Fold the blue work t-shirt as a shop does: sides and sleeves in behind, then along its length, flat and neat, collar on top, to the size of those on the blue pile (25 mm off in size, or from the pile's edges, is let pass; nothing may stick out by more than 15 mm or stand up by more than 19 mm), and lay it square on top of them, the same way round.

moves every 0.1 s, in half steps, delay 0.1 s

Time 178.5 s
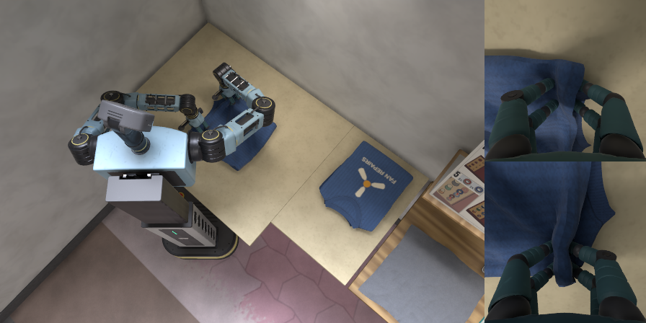C570 R445920476506600494429508570005t519484629i519505627m481506627r481486629e486844419 L408920439505600494429508570026t519519630i519477630m481482629r481517629e330848436

R498512498494500492500t500500501i500504503m500502502r500499501 L498512500492500492500t500500501i500498501m500498501
R498512498494500492500t500499501m500503502r500498501 L498510498494500494500r500501501
Rm500502501 L498508498r500501501
Ri500502501m500502501 L498508498498500498500
R500508498r500497501 Lm500499501
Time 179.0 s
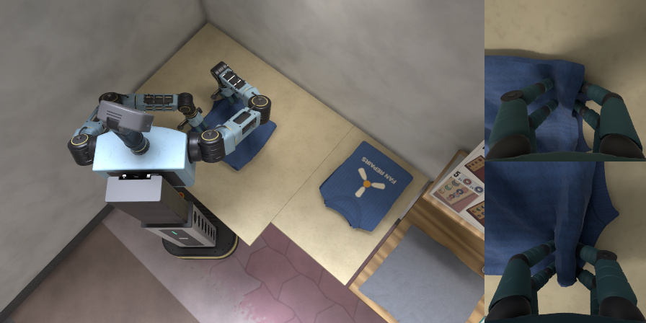C570 R445920476510599490430514570009t519484630i519508629m481508629r481486629e483845422 L408921439510599490429514570026t519519631i519477630m481481630r481518630e329850435

Rt500499501
Ri500502501m500503501
hold
Ri500503501r500497502
L500506498
R500504496502500504500 L500502498502500502500
R500498496506500506500 L500498498506500506500
R502494496508500508500 L500492496508500508500
R502490496508500508500m500502501 L500488496510500510500
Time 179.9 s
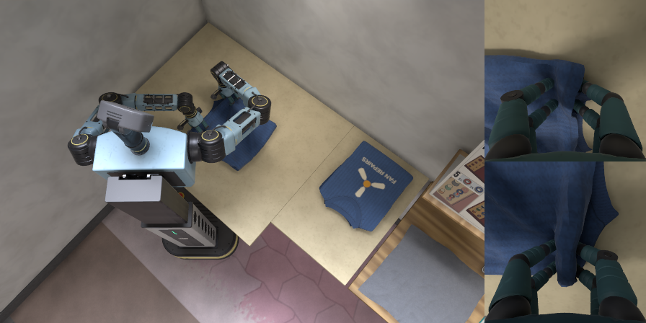C570 R445920476509599491429513570011t519484630i519510630m481510630r481485630e483845421 L408920439510599491429513570026t519519631i519476630m481481630r481518630e328850435

R502486496508500508500 L500484496508500508500
R500486496508502508500 L500486496508500508500
hold
L500494498
R498496498
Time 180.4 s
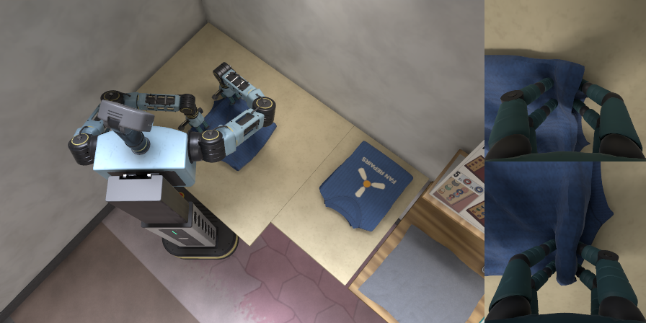C570 R445918476504600496429506570013t519483631i519511630m481511630r481483631e487844418 L408918439504600496429506570027t519519631i519476631m481481631r481519631e331848436

L498498498
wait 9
Rt500499500 Lm500499500
Rt500495500i500506501m500506501r500495500 Lt500504500i500498500m500496500r500504500
Rt500489500i500515501m500515501r500490500 Lt500509500i500495500m500491500r500509500
Rt500487500i500519500m500519500r500487500 Lt500511500i500494500m500489500r500512500
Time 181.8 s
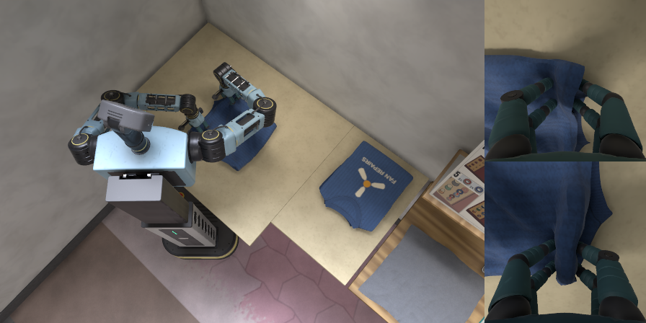C570 R445918476504600496429505571017t519481631i519514631m481514631r481481631e487844418 L408918439503600496429505570030t519521631i519475631m481479631r481520631e331847436

Ri500515500m500515500 Lt500509500
hold
hold
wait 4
R502502496 L502502496498500498500
R504504492498500498500 L506504492
